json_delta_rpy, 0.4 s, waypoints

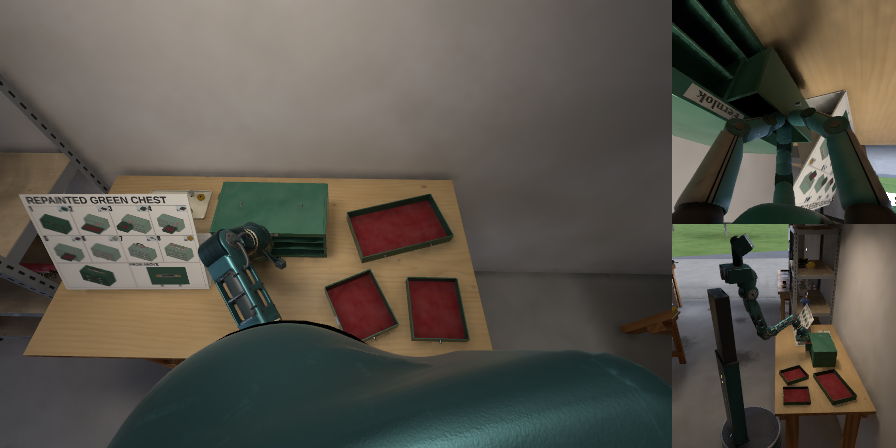R 560 20 139, 48 18 -86, -12 98 13, 5, tips 0 -8 152, 13 7 152, -8 5 152. Base. Head -26 57. Camera 93 -30 876, 49 -23 -84, -43 -90 0

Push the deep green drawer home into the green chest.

{"arm": {"position": {"x": -20.6, "y": 20.6, "z": 4.8}, "rotation": {"roll": -13.0, "pitch": -5.3, "yaw": -4.8}, "grip": 0.21, "thumb": {"thumb_x": 0.0, "thumb_y": -14.4, "thumb_z": 0.4}, "index": {"index_x": 10.1, "index_y": 6.1, "index_z": 0.5}, "middle": {"middle_x": -11.3, "middle_y": 6.2, "middle_z": 0.5}}}
